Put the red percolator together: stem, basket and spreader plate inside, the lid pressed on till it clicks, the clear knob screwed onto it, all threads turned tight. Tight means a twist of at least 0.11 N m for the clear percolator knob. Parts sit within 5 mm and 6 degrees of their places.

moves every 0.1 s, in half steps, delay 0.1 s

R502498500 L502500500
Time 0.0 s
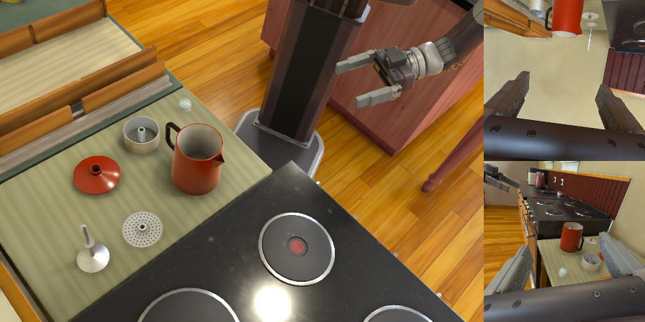C556 R482665499534507406412467465094e463593554 L578666413409530473527494404094e633581422

B504500495
B515500482
B530499466
L496502493 B543498451
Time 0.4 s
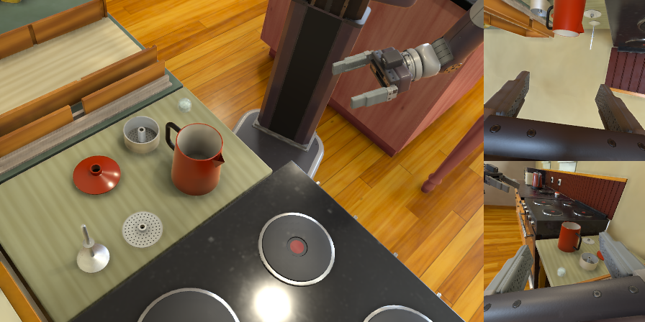C556 R481665501531507405411467469094e463593554 L573666411408529476524494403094e630581419

B553497439
B558497432
B559496430
B556497434
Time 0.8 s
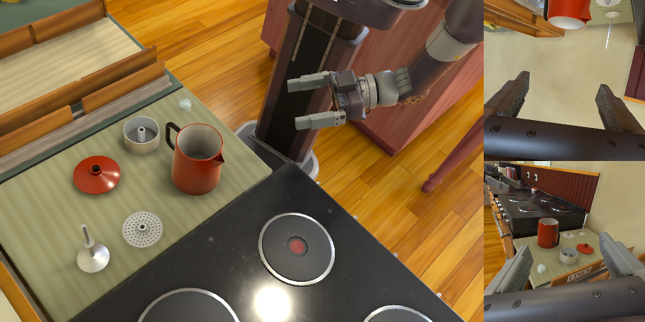C556 R467665498513507401407467485094e460593555 L542666394405530493506495400094e602581395

B548497444
B537498457
R506498506 B522499474
hold
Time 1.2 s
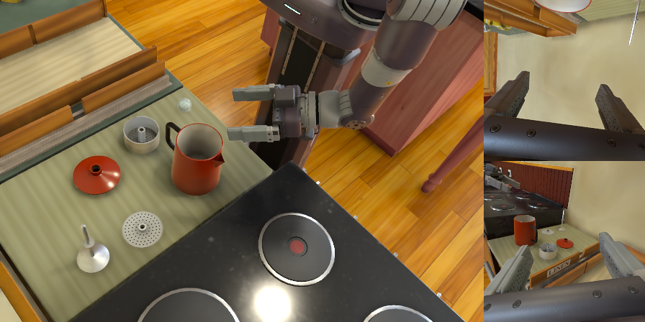C556 R456666500498507400405467499094e458593558 L514666385405530508490495401094e571581376

hold
hold
hold
hold
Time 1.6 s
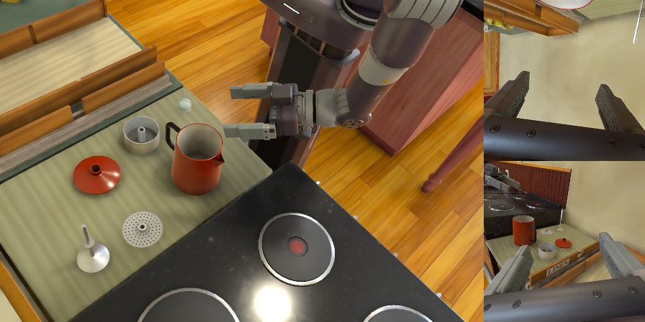C556 R457665502497507400406467500094e458593559 L514666387405530508490494401094e568581374

hold
hold
hold
hold
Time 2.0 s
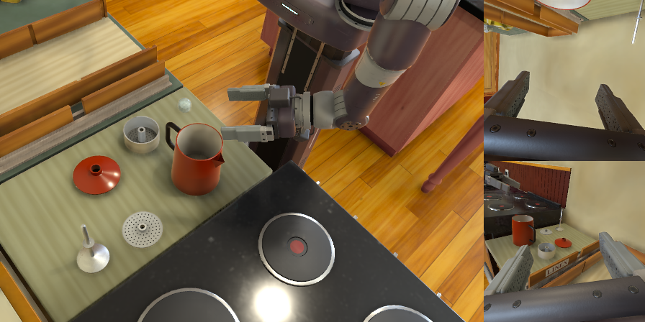C556 R456666501498507400406467500094e458593558 L513666386405530508490495401094e568581374

L500500496494504499460
L495504489488506496460
L491508482478510492460
L489508476472514490479
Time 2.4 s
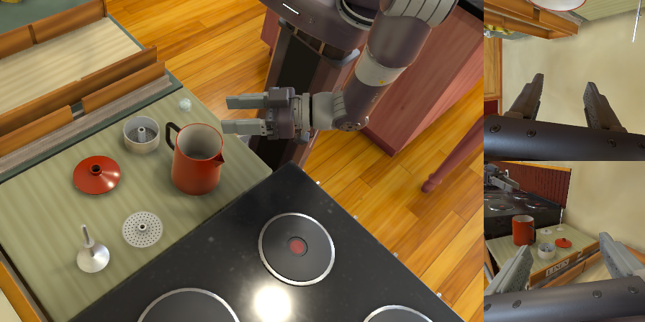C556 R456665501497507400406467500094e458593558 L513667384406532509487489402048e567581374

L489508472469518489500
L489508472467518490500
L488508470467516490500
L484506468466516488500
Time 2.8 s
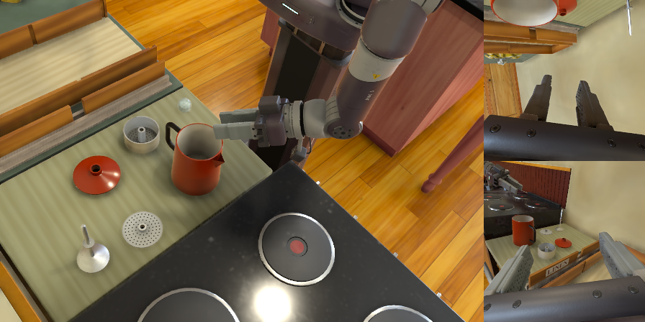C556 R456665501497507400406467500094e458593558 L510669379410542512473468409037e564577376

L483504466466516488500
L483504466466516488500
L483502463466516488500
L482500461466516488500
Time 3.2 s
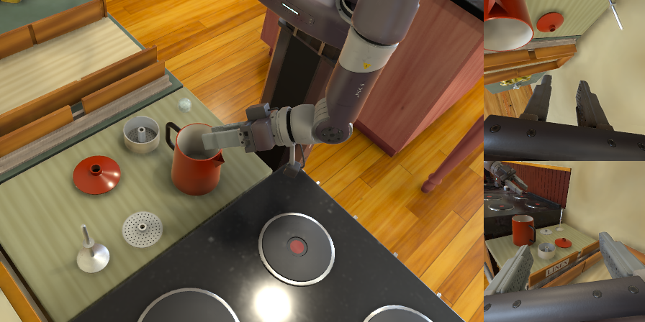C556 R456665501497507400406467500094e458593558 L505670371415552511459450423037e561574378

L480498461467516490500
L478496459467514490500
L477496457465514489500
L476494459465514489500
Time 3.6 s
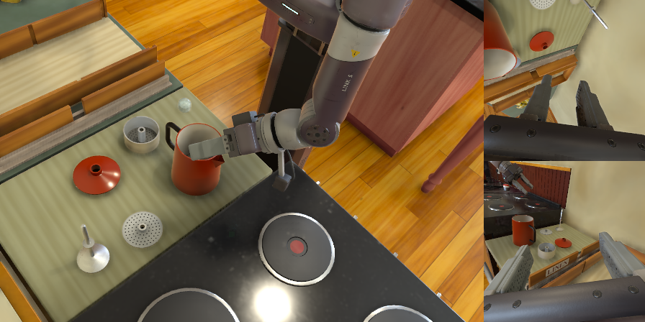C556 R456665501497507400406467500094e458593558 L501670363421561507447438443037e557571380

L475492457466514488500
L474490455466514488500
L472490456465514489500
L471488455465512489500
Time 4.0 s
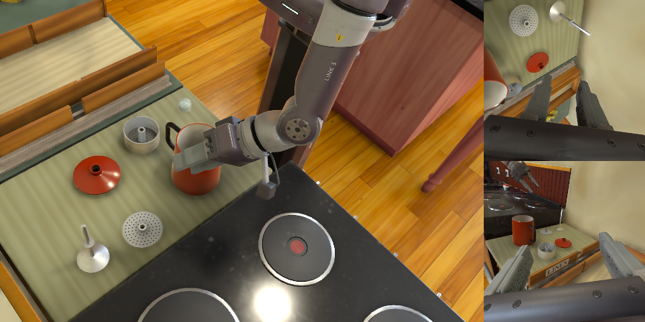C556 R456665501497507400406467500094e458593558 L494668354427568499436431466037e553569382

L468486454465512489500
L465486453466512488500
L464488454466512488500
L462486456465510487500
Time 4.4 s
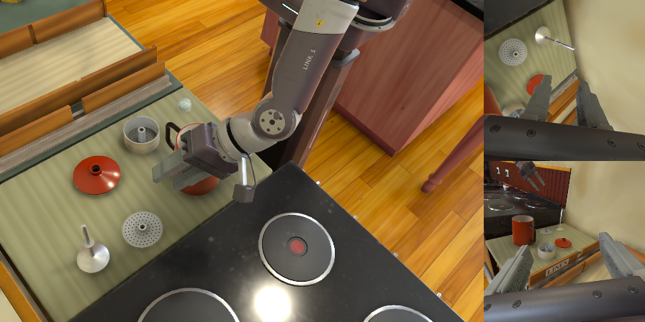C556 R456665501497507400406467500094e458593558 L487666344432573488428431490037e549568384

L459486455465510487500
L457488459464510485500
L455490460464510485500
L452494462466508484500
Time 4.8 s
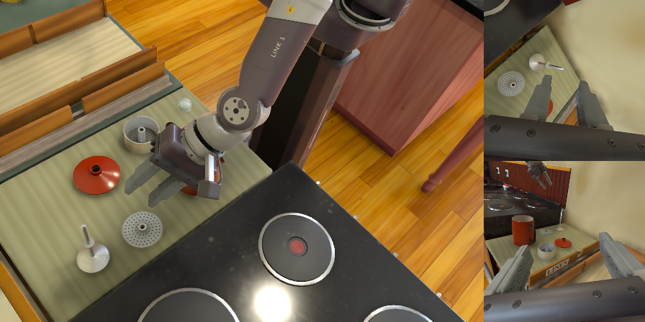C556 R456665501497507400406467500094e458593558 L477663335439575474421440513037e543570386

L450500466466506481500
L449506473470506479500
L456512483475506480500
L460518490479504482500
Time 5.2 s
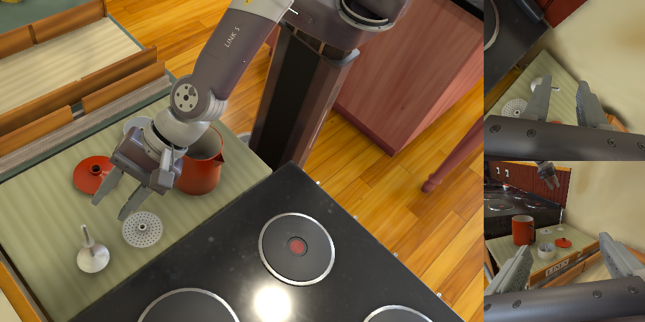C556 R456665501497507400406467500094e458593558 L466664329448576461415457529037e534574388

L463520495481502481500
L463530502481504479500
L465542513484504475500
L467554526489504472500
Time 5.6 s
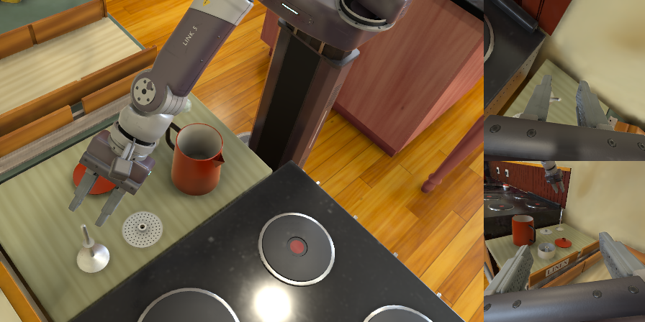C556 R456665501497507400406467500094e458593558 L458670328458577451411474537037e524579389

L469562541492504469500
L477560541493504471500
L486546533496504479500
L495528522499504487500
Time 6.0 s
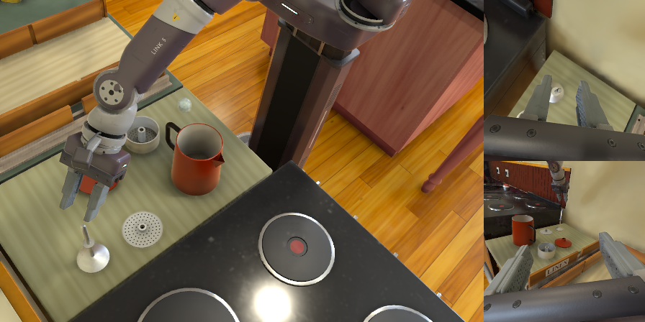C556 R456666501497507400406467500094e458593558 L452682336474581448409496540037e514592394

L499510510
hold
hold
hold
